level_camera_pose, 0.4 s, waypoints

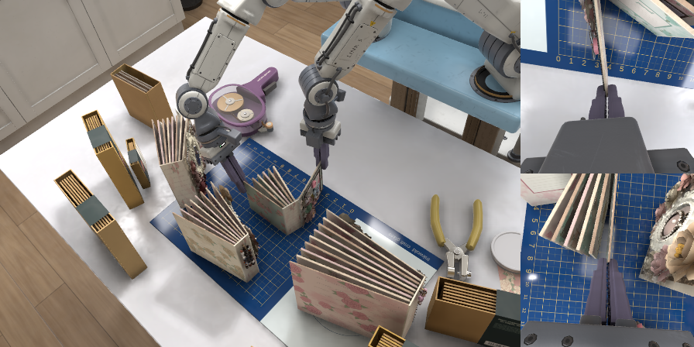R -161 890 684, 32 90 -30, -69 0 -72, 2. L 29 878 726, 0 100 0, -87 0 49, 2. Camera 981, -10 77 63, 99 13 0
R460722421532590470431500428002 L507719431500600500413500549002

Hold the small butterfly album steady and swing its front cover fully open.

R460722421532590470431500427003 L519720419500600500454500589003
